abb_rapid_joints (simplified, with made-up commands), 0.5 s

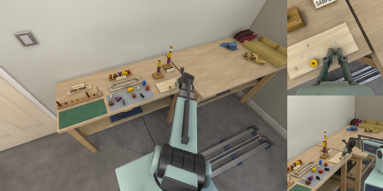R joints 40 77 56 57 15 -45 154, 596 -409 29, 52 -21 -83, -37 -93 0, 13. Torso joints 656. Camera 24 141 838, 56 -23 -80, -39 -92 0
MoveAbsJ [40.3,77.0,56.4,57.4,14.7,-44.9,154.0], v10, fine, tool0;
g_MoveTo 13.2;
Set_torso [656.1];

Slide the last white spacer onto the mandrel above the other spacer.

MoveAbsJ [40.1,79.0,54.7,55.7,14.0,-46.8,155.0], v20, fine, tool0;
g_MoveTo 7.9;
